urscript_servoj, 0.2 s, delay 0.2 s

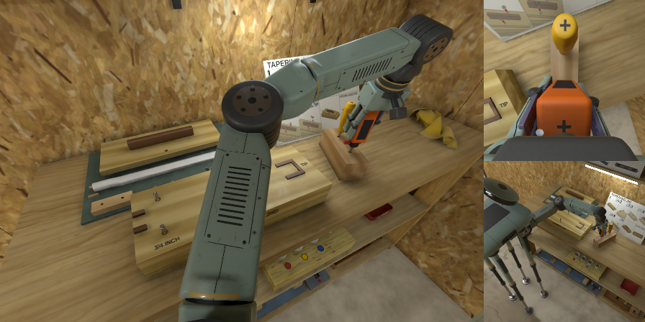R joints 27 113 87 66 84 98 108, 558 -555 151, 23 -9 -97, -37 -93 0, 42. Torso joints 619. Base. Camera 232 -35 477, 68 -32 -66, -42 -91 0
servoj([0.4712, 1.9761, 1.5120, 1.1539, 1.4652, 1.7062, 1.8835])
rq_move(167)
set_torso([0.619])
set_base([0.000, 0.000, 0.0000])

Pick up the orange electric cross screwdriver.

servoj([0.4884, 2.0034, 1.5020, 1.1085, 1.4529, 1.7354, 1.9069])
rq_move(187)
